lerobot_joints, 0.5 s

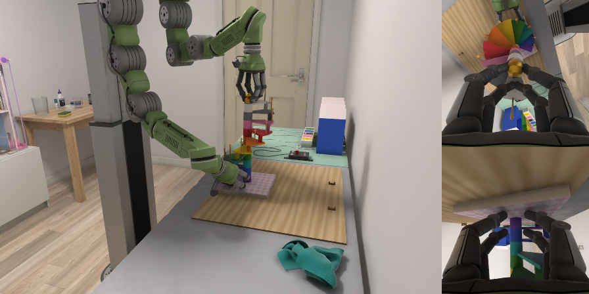R joints 23 1 13 59 84 -104 -164, 467 -146 830, 20 76 -61, -97 26 0, 27, tips 18 -20 146, 18 22 146, -18 22 146, -18 -22 146. L joints -33 9 80 23 59 -148 64, 493 -64 1122, 0 1 -100, -88 47 0, 18, tips 18 16 147, 18 -18 146, -18 -5 146, -18 5 146. Torso joints 839. Base. Camera 762 -1156 1310, -32 89 -31, 94 33 -1
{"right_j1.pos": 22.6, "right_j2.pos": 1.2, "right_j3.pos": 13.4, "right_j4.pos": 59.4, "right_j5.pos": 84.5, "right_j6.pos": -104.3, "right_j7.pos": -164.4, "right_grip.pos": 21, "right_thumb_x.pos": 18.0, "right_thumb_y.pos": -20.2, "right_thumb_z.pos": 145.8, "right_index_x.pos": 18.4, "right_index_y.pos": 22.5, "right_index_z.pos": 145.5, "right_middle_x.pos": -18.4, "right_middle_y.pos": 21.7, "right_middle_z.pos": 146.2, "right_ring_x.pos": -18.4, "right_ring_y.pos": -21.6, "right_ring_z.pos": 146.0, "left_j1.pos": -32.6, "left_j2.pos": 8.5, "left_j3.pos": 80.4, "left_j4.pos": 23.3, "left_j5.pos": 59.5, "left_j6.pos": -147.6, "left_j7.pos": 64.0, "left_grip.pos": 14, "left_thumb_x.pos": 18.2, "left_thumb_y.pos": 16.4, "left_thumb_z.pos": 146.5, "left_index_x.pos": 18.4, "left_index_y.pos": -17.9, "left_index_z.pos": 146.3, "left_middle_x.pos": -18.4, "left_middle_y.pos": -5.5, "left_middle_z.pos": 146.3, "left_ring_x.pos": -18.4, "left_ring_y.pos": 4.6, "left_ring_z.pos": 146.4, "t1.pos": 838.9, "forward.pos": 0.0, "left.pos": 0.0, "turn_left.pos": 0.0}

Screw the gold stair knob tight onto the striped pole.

{"right_j1.pos": 22.6, "right_j2.pos": 0.9, "right_j3.pos": 13.3, "right_j4.pos": 59.6, "right_j5.pos": 84.3, "right_j6.pos": -104.0, "right_j7.pos": -164.8, "right_grip.pos": 22, "right_thumb_x.pos": 18.2, "right_thumb_y.pos": -22.2, "right_thumb_z.pos": 146.4, "right_index_x.pos": 18.4, "right_index_y.pos": 22.3, "right_index_z.pos": 146.5, "right_middle_x.pos": -18.4, "right_middle_y.pos": 21.8, "right_middle_z.pos": 146.1, "right_ring_x.pos": -18.4, "right_ring_y.pos": -21.7, "right_ring_z.pos": 146.0, "left_j1.pos": -33.6, "left_j2.pos": 14.6, "left_j3.pos": 74.9, "left_j4.pos": 22.8, "left_j5.pos": 59.5, "left_j6.pos": -147.4, "left_j7.pos": 0.9, "left_grip.pos": 3, "left_thumb_x.pos": 18.2, "left_thumb_y.pos": -0.3, "left_thumb_z.pos": 139.6, "left_index_x.pos": 18.4, "left_index_y.pos": 6.1, "left_index_z.pos": 135.6, "left_middle_x.pos": -18.4, "left_middle_y.pos": 18.7, "left_middle_z.pos": 132.6, "left_ring_x.pos": -18.4, "left_ring_y.pos": -19.3, "left_ring_z.pos": 132.7, "t1.pos": 833.4, "forward.pos": 0.0, "left.pos": -0.1, "turn_left.pos": 0.0}
